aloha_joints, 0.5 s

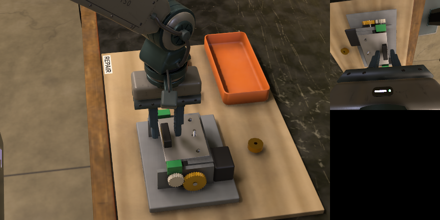R joints 34 24 46 119 -24 47 -59, 480 33 107, 0 0 -100, -100 8 0, 30. Torso joints 507. Base. Camera 326 -643 784, 16 72 -67, 97 -22 0
[0.591, 0.417, 0.804, 2.069, -0.413, 0.821, -1.030, 0.27, 0.507, 0.000, 0.000, 0.000]

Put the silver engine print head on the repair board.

[0.571, 0.428, 0.786, 2.076, -0.436, 0.804, -1.008, 0.00, 0.507, 0.000, 0.000, 0.000]
